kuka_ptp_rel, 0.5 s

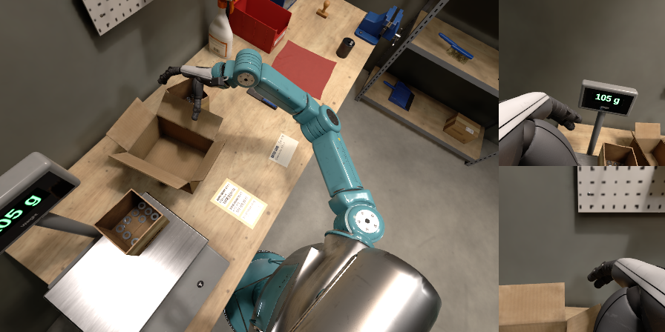R joints 94 51 -53 82 79 -64 55, 675 -269 1119, 21 64 -74, 97 -25 6, 96, tips 15 -26 115, 21 119 116, 4 120 117. L joints 139 57 -51 106 104 -101 100, 389 211 1355, 22 -72 -66, -94 -34 7, 96, tips 15 12 123, 21 -106 124, 4 -106 125. Torso joints 225. Camera 348 25 1678, 9 -40 -91, -84 -53 15

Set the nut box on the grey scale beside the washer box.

R: PTP_REL {A1 1.55, A2 -3.89, A3 1.49, A4 -25.75, A5 3.67, A6 -2.90, A7 -22.66}
